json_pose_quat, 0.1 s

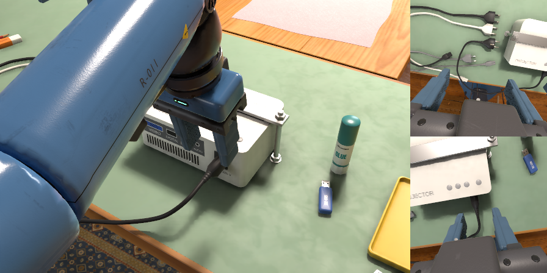R 453 -130 110, 22 0 -97, 1 -100 0, 45. L 501 125 225, 0 0 -100, 0 -100 0, 94. Camera 133 -348 476, 61 42 -67, 55 -84 -3
{"right": {"position": [0.453, -0.130, 0.110], "rotation": [0.001, 0.994, 0.003, 0.113], "gripper": 0.045}, "left": {"position": [0.501, 0.125, 0.225], "rotation": [0.000, 1.000, 0.000, 0.001], "gripper": 0.094}}

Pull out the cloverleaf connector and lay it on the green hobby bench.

{"right": {"position": [0.457, -0.124, 0.096], "rotation": [0.000, 0.992, 0.002, 0.129]}}
